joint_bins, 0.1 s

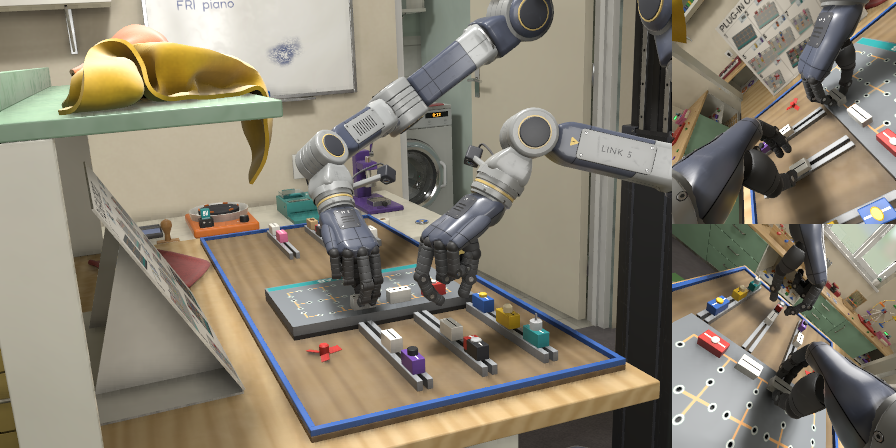R joints 3 59 -72 43 92 -58 -66, 538 73 50, 0 3 -100, -1 100 3, 12, tips 16 33 124, 23 60 125, 6 60 124, -10 43 56, -22 42 51. L joints 78 26 -92 109 13 -72 23, 460 212 87, 0 0 -100, -100 0 0, 26, tips 15 -27 124, 23 -67 125, 6 -68 125, -10 -40 66, -21 -39 60. Torso joints 639. Base. Camera 881 1039 424, -29 -92 -24, -95 32 -6

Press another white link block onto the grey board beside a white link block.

130 128 128 132 127 127 131 31 128 123 129 128 131 128 128 130 129 128 128 128 128 128 128 134 125 121 125 125 133 127 67 128 128 128 128 128 128 128 128 128 128 128 128 128 128 128 128 128 128 128
